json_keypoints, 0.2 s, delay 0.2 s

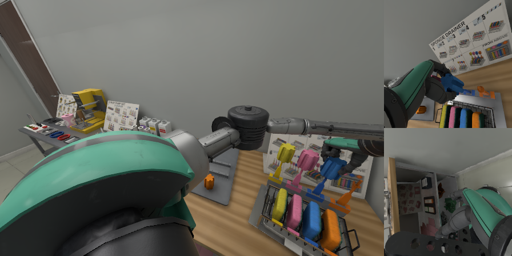R 73 -222 701, 55 83 -9, 57 -45 -69, 96, tips 15 -12 123, 21 106 124, 4 106 125, -13 107 122, -28 104 102. L 639 152 1075, 3 5 -100, -57 -82 -5, 39, tips 15 -18 125, 25 -72 126, 6 -71 126, -10 -43 56, -22 -42 51. Base. Head 63 28. Camera 61 81 1419, 38 79 -49, 89 -45 -4
{"right": {"points": [7.4, -321.9, 711.3, 40.3, -196.2, 741.0, 106.2, -248.1, 660.9], "thumb": [15.0, -12.1, 123.0], "index": [21.1, 105.7, 124.2], "middle": [4.0, 106.4, 125.3], "ring": [-12.5, 106.7, 121.6], "little": [-28.2, 104.4, 102.2]}, "left": {"points": [635.2, 147.0, 1194.8, 622.0, 128.3, 1073.4, 655.7, 176.7, 1076.6], "thumb": [15.1, -17.5, 124.7], "index": [25.1, -72.0, 125.9], "middle": [5.8, -71.3, 125.8], "ring": [-10.4, -43.3, 55.8], "little": [-21.9, -41.5, 50.7]}, "base": [0.0, 0.0, 0.000], "head": [1.099, 0.488]}

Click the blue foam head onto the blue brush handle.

{"right": {"points": [7.4, -321.6, 711.4, 40.4, -195.9, 741.1, 106.2, -247.8, 661.0], "thumb": [14.9, -12.0, 123.1], "index": [21.1, 105.6, 124.3], "middle": [3.9, 106.3, 125.3], "ring": [-12.6, 106.7, 121.6], "little": [-28.2, 104.3, 102.2]}, "left": {"points": [635.6, 147.1, 1193.7, 620.7, 126.4, 1072.1, 657.4, 178.9, 1075.6], "thumb": [15.0, -14.7, 124.9], "index": [25.2, -74.9, 126.1], "middle": [5.8, -74.3, 126.1], "ring": [-10.8, -42.9, 55.2], "little": [-21.3, -41.1, 51.5]}, "base": [0.0, -0.1, 0.000], "head": [1.096, 0.488]}
